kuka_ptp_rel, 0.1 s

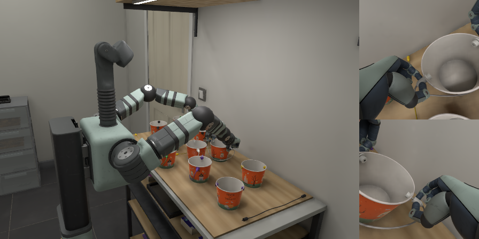R joints 118 2 34 72 13 4 -14, 689 4 86, 21 25 -95, 95 19 26, 1, tips 13 28 90, 15 47 92, 6 37 53, -9 36 47. L joints 116 19 53 71 48 -7 -11, 656 136 84, -5 -27 -96, -96 -27 12, 1, tips 14 -28 90, 15 -46 92, 5 -38 52, -8 -36 47. Torso joints 705. Base. Camera -183 -963 677, 47 82 -32, 87 -49 2

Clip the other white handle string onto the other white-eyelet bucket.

R: GRIP(0.0)
L: PTP_REL {A1 -0.03, A2 -0.06, A3 -0.01, A4 -0.04, A5 0.08, A6 0.00, A7 0.09}
L: GRIP(0.0)
